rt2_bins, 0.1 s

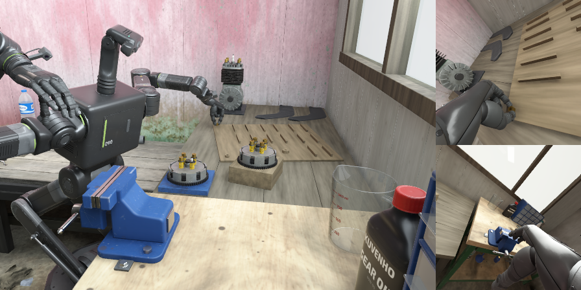R 327 -376 304, 35 0 -94, 94 1 35, 96, tips 15 -12 123, 21 106 124, 4 106 125, -13 107 122, -28 104 102. L 200 603 25, 0 0 -100, -36 -93 0, 1, tips 15 -36 124, 16 -59 125, 6 -44 71, -9 -40 63, -21 -39 57. Base. Camera 1056 -906 541, -46 82 -34, 87 50 2

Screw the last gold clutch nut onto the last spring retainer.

0 128 128 128 128 128 128 0 128 128 128 128 128 128 128 128 128 128 128 128 128 128 128 133 125 132 128 128 125 255 128 128 128 128 128 128 128 128 128 128 128 128 128 128 127 128 128 128
